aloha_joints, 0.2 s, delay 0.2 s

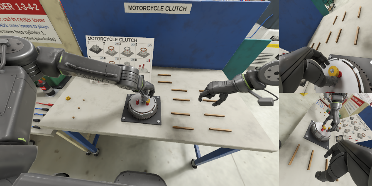R joints 111 79 -107 118 116 -60 -37, 424 -252 152, 1 0 -100, 34 94 1, 27, tips 13 12 105, 12 66 105, 5 37 62, -8 34 55, -18 33 50. L joints 105 32 -111 119 61 -50 62, 465 2 99, 0 0 -100, -78 63 0, 33, tips 19 -13 105, 20 -59 105, 5 -59 105, -9 -34 55, -18 -32 50. Torso joints 689. Base. Camera 129 5 508, 66 7 -75, 10 -99 0
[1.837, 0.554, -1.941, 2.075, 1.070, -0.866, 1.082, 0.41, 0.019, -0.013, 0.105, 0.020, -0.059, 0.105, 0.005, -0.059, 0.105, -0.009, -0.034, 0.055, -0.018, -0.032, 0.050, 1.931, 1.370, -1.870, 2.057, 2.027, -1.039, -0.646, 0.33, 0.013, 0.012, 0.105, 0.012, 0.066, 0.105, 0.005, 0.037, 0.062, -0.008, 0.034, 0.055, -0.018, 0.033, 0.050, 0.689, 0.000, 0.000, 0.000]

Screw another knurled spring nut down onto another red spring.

[1.827, 0.551, -1.916, 2.202, 0.991, -0.953, 1.212, 0.33, 0.012, -0.020, 0.104, 0.020, -0.059, 0.105, 0.005, -0.059, 0.105, -0.009, -0.034, 0.055, -0.017, -0.032, 0.049, 1.933, 1.379, -1.869, 2.062, 2.027, -1.041, -0.648, 0.33, 0.012, 0.012, 0.105, 0.012, 0.066, 0.105, 0.004, 0.037, 0.062, -0.008, 0.034, 0.055, -0.018, 0.032, 0.050, 0.689, 0.000, 0.000, 0.000]
